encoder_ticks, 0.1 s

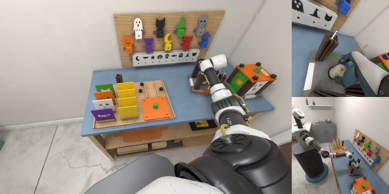R joints 29 51 53 22 -62 42, 432 -740 74, 1 2 -100, 43 -90 -1, 33, tips 14 21 124, 24 69 126, 6 69 125, -10 43 56, -22 42 51. Torso joints 346. Base. Head -29 49. Camera 77 -44 642, 55 -31 -77, -48 -88 1
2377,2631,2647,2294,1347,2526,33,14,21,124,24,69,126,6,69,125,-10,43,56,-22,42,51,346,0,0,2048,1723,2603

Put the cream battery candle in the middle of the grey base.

2376,2630,2648,2293,1349,2527,19,15,25,124,24,66,125,6,68,125,-10,43,56,-21,41,52,346,0,0,2048,1722,2601
